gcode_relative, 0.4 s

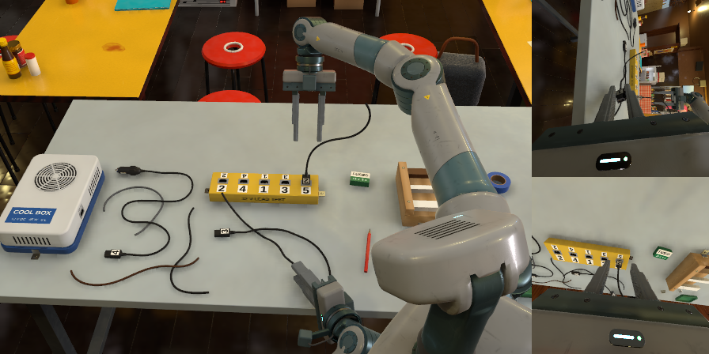R 629 -528 928, -26 37 -89, -81 -58 0, 48. L 427 -224 837, 86 -42 -29, 27 -12 96, 21. Camera -11 384 1836, 47 -55 -69, -77 -63 -3

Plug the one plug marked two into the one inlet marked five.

T1 G91 G1 X0.4 Y0.1 Z-0.2
T2 G91 G1 X0.3 Y0.7 Z0.2 A-30.4 B17.8 C6.1 S16.0
